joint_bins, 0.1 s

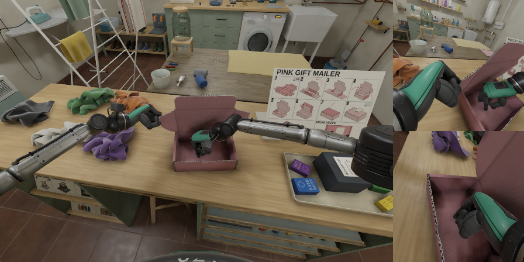R joints 67 31 -95 83 79 -37 2, 476 -9 14, -16 5 -99, 62 79 -6, 0, tips 21 44 80, 18 45 123, 6 44 74, -10 41 66, -23 39 60. L joints 32 50 -46 93 100 -26 9, 535 120 139, 1 -79 -61, -98 10 -15, 0, tips 21 -44 80, 17 -51 125, 6 -44 75, -10 -40 66, -23 -39 60. Torso joints 365. Base. Head 0 46. Camera 90 1 573, 68 0 -73, 0 -100 0

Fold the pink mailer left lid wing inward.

128 128 128 128 128 128 128 0 128 128 128 128 128 128 128 128 128 128 128 128 128 128 128 132 135 115 139 105 144 147 0 128 128 128 128 128 128 128 128 128 128 128 128 128 128 128 128 128 128 128 128 128
